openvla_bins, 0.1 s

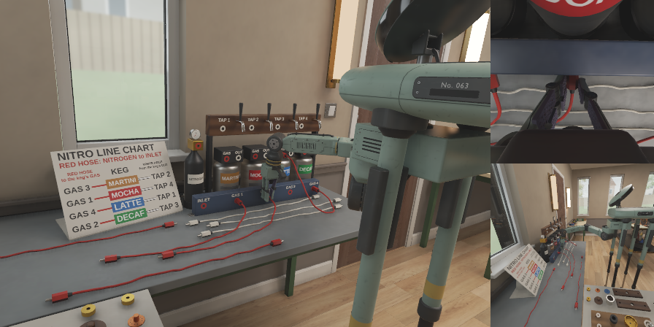R 100 139 1382, -11 92 37, 86 -9 50, 19. Base. Camera 1271, 5 -97 -25

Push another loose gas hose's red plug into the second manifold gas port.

128 127 129 128 128 128 62 128 128 128
